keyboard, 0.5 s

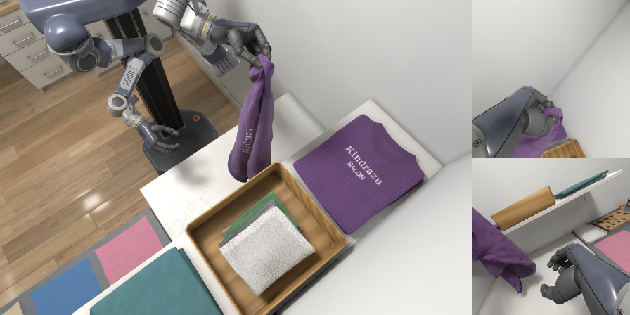R -230 973 461, 88 48 9, 10 0 -100, 36, tips 15 21 124, 21 72 125, 4 72 125, -12 72 122, -27 75 109. L 54 523 433, 48 31 -82, -86 0 -51, 0, tips 18 -47 121, 21 -60 126, 4 -55 125, -12 -51 122, -28 -53 109. Base. Camera 1286, 0 93 37, 100 0 0

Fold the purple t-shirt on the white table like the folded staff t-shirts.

R> d1 x1 L> f1 s1
